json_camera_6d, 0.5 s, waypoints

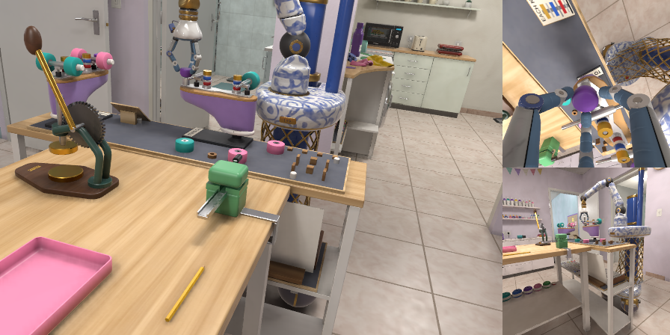R -211 -326 1312, -9 92 38, 97 -1 25, 44, tips 0 -30 147, 26 15 146, -26 15 147. Base. Camera 1246, 10 -92 -39
{"arm": {"position": [-0.211, -0.326, 1.312], "rotation": [-0.238, -0.394, 0.888, 0.967, -0.010, 0.254], "gripper": 0.044, "thumb": [0.000, -0.030, 0.147], "index": [0.026, 0.015, 0.146], "middle": [-0.026, 0.015, 0.147]}, "base": [0.000, 0.000, 0.000]}

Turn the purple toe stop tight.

{"arm": {"position": [-0.210, -0.326, 1.312], "rotation": [0.402, -0.314, 0.860, 0.910, 0.239, -0.338], "gripper": 0.034, "thumb": [0.000, -0.028, 0.147], "index": [0.020, 0.011, 0.146], "middle": [-0.022, 0.013, 0.147]}, "base": [0.000, 0.000, 0.000]}
